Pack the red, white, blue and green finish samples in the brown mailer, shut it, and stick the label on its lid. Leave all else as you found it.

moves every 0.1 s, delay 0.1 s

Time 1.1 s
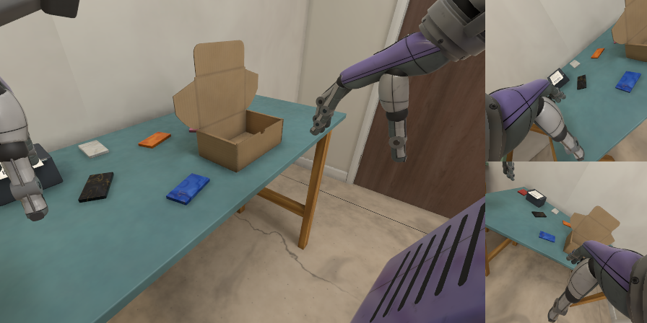C531 R541536325500600500432500573096t515488623i521606624m504606625r487607622e611536291 L445535299500600500568500427096t515512623i521394624m504394625r487393622e412500225 E457531

hold
E510502
E534509
E568517
E599525
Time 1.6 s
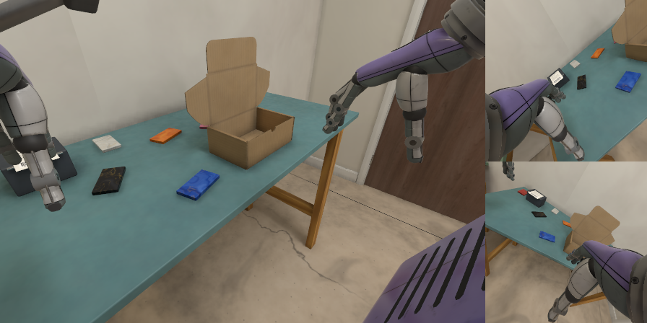C532 R545535323500600500435500576096t515488623i521606624m504606625r487607622e614536286 L448535301500600500565500424096t515512623i521394624m504394625r487393622e412499229 E460532

E619530
E621531
E605526
E572518
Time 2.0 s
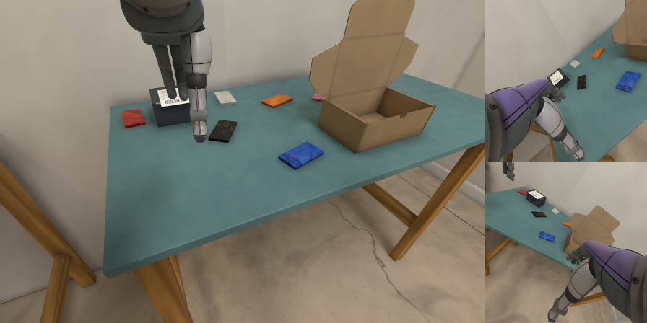C539 R587532291500600500481500598096t515488623i521606624m504606625r487607622e628533224 L491532319500600500520500402096t515512623i521394624m504394625r487393622e424497274 E489539

hold
hold
hold
hold
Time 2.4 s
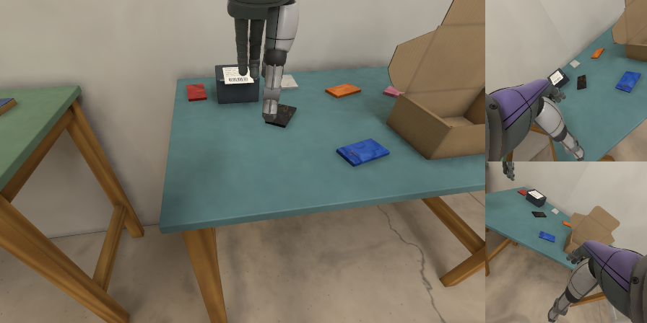C542 R597531274500600500499500600096t515488623i521606624m504606625r487607622e625532201 L508531320500600500501500400096t515512623i521394624m504394625r487393622e434496288 E500542

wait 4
L499500501499502499500
L496501502497505498500e492511503
L493502503495508497500e488519505
L489503506494511496500e483525505
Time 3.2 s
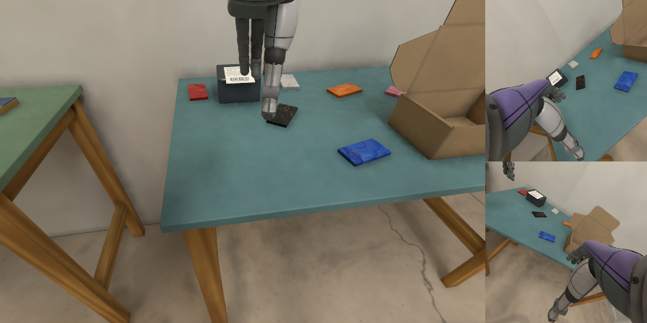C542 R597531274500600500499500600096t515488623i521606624m504606625r487607622e625532201 L508531320502600498497498400096t515512623i521394624m504394625r487393622e432497289 E500542

L484503509494514495500e478531504
L477504512494515494500e473538502
L470507514495516493500e471542499
L462510517497516492500e468548494
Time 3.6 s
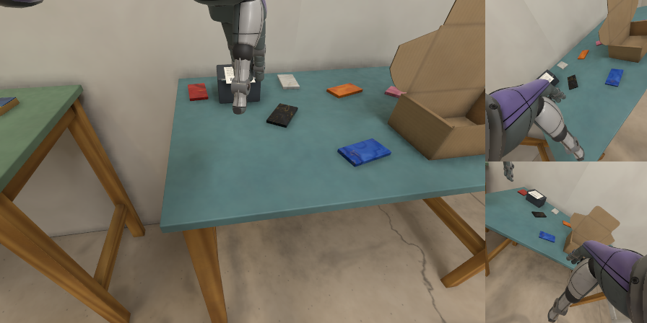C542 R597531274500600500499500600096t515488623i521606624m504606625r487607622e625532201 L503532323506599490481491402096t515512623i521394624m504394625r487393622e423510290 E500542

L454512519500515492500e468548489
L445516520502514493500e466546482
L438519519505513495500e466543476
L434521516507511497500e469539472
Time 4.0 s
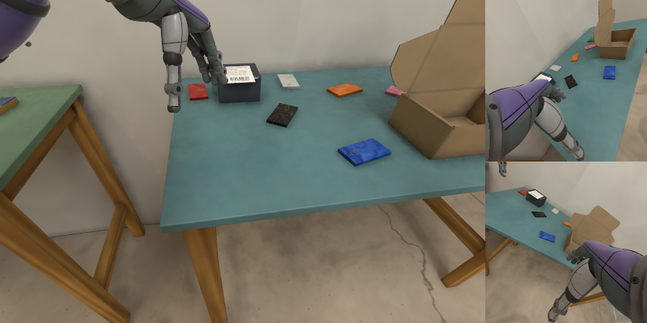C542 R597531274500600500499500600096t515488623i521606624m504606625r487607622e625532201 L482537331516598485455493411096t515512623i521394624m504394625r487393622e409531285 E500542

L429524512509509500500e470535468
L430524508510507502500e472528466
L432522503510506505500e475522466
L437519499510505507500e479515468
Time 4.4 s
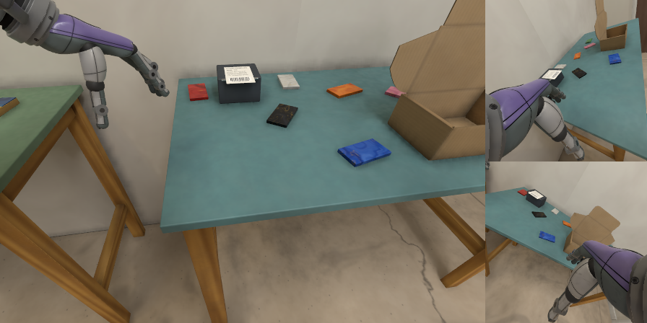C542 R597531274500600500499500600096t515488623i521606624m504606625r487607622e625532201 L452547337516599495443505418096t515512623i521394624m504394625r487393622e396546272 E500542

L444515497509504507500e483511471
L451512496507504508500e486506475
L462509496506503507500e489502481
L472506496504502506500e492501485
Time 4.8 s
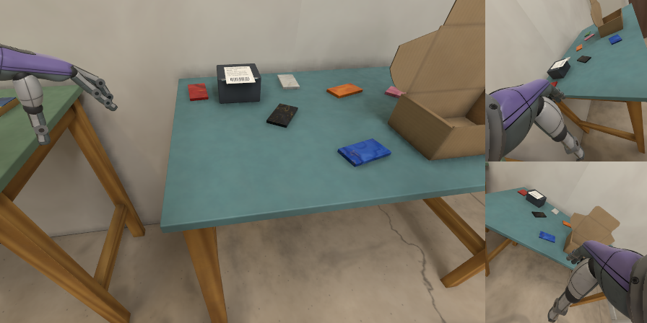C542 R597531274500600500499500600096t515488623i521606624m504606625r487607622e625532201 L427554336507599508437510423096t515512623i521394624m504394625r487393622e388551259 E500542

L483503497502501504500e496500492
L493501499501501502500
L498500500
hold
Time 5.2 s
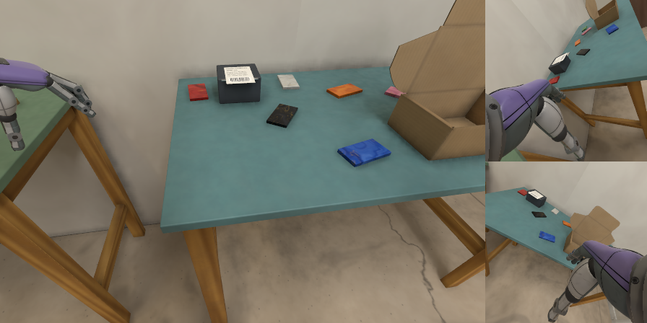C542 R597532274500600500499500600096t515488623i521606624m504606625r487607622e625532201 L418556335501599512435510425096t515512623i521394624m504394625r487393622e386552254 E500542

hold
R499499498501497501500t500501500i500499500m500499500r500499500
R497498495503493502500t500506501i500494501m500493500r500493500
R495496491506487503500t500511501i500489501m500488500r500488500
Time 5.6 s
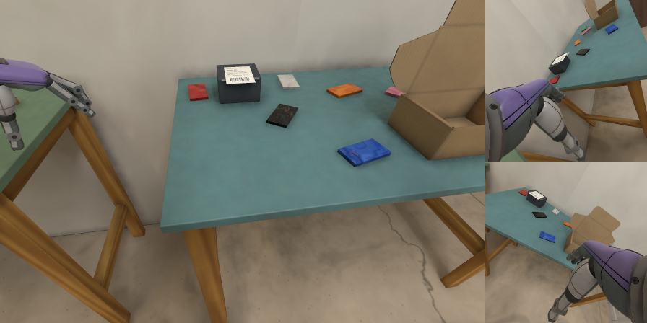C542 R597531274499600501498499600096t515488623i521605624m504606625r487606622e625532200 L418555335501599512435510425096t515512623i521394624m504394625r487393622e386551254 E500542

R493494489508482505500t500515501i500486501m500488500r500488500
R492493487510479506500i500489500m500489500r500489500
R491493486510477506500t500511501i500495501m500497500r500494500
R492494486510477506500t500502500i500500499m500499500r500499500
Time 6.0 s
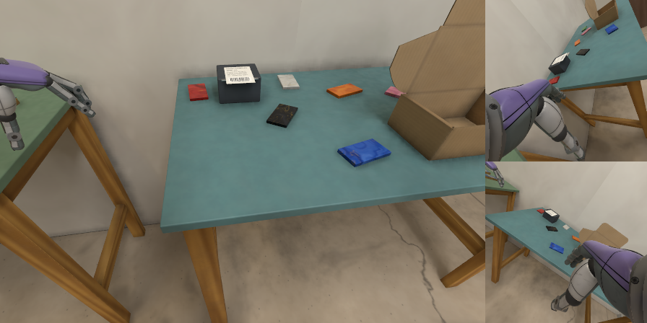C542 R594530270493599509478490597077t515501624i521592626m504594625r488594622e623538194 L418555335501599512435510425096t515512623i521394624m504394625r487393622e386551254 E500542

R493494487509480505500t500505500i500498500m500498500r500499500
R495496490506485504500t501516499i500490500m500494500
R496498494503490503500t500500499i500498500m500499500
R498499498502495502500t500494500i500502500m500499500
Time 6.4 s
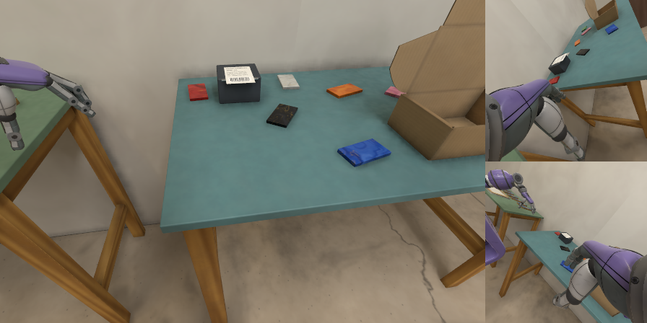C542 R590527265480596519449473582062t515511625i521586626m504589625r488590622e621544192 L418555335501599512435510425096t515512623i521394624m504394625r487393622e386551254 E500542

Rm500501500
R500500500
hold
hold
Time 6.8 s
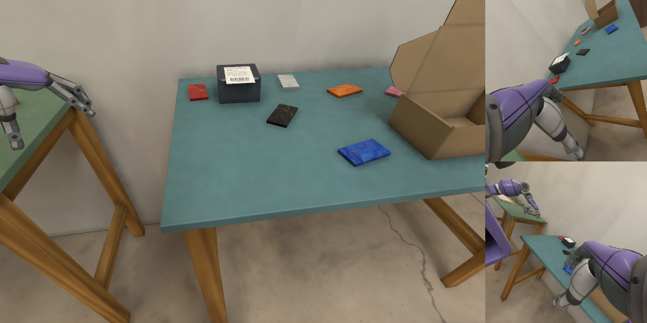C542 R589526264478595520446471579068t515506625i521588626m504588625r488589622e621545192 L418555335501599512435510425096t515512623i521394624m504394625r487393622e386551254 E500542

B503497505
B508492515
B513487526
B519482536
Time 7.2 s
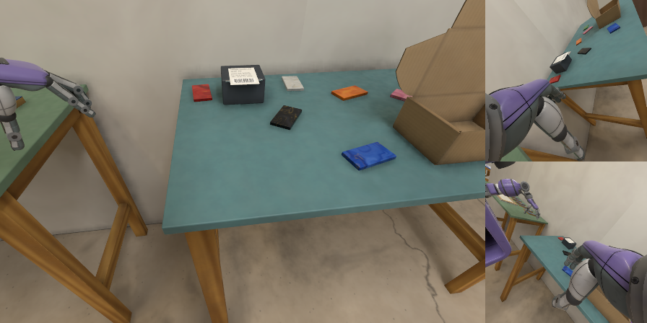C542 R589526264478595520446471579068t515505625i521588626m504588625r488589622e620545190 L419555335501599512435510425096t515512623i521394624m504394625r487393622e386551255 E500542

B524477545
B528473553
B532471559
B535468565
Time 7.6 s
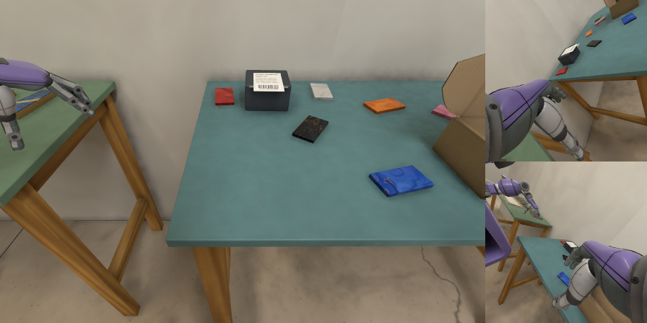C542 R589526264478595520446471579068t515505625i521588626m504588625r488589622e619545188 L418555335501599512435510425096t515512623i521394624m504394625r487393622e386551255 E500542

B536467568
B538466571
B538466570
B537467568
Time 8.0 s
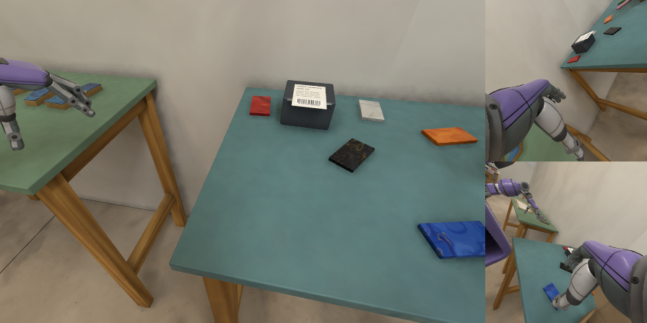C542 R589526264478595520446471579068t515505625i521588626m504588625r488589622e621545192 L418555335501599512435510425096t515512623i521394624m504394625r487393622e386551254 E500542

B535468565
B532471560
B527474551
B523478544
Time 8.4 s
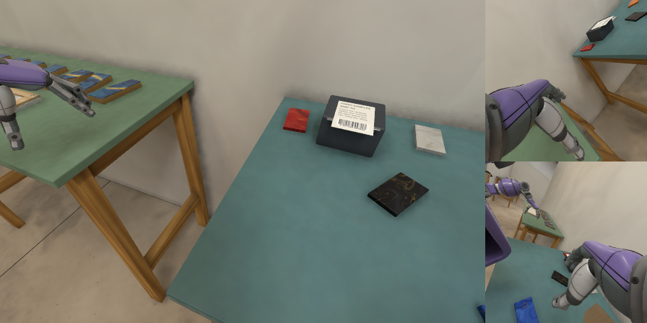C542 R589526264478595520446471579068t515505625i521588626m504588625r488589622e620545192 L418555335501599512435510425096t515512623i521394624m504394625r487393622e386551254 E500542

L499500499 B518483535
B513488525
B507493514
hold
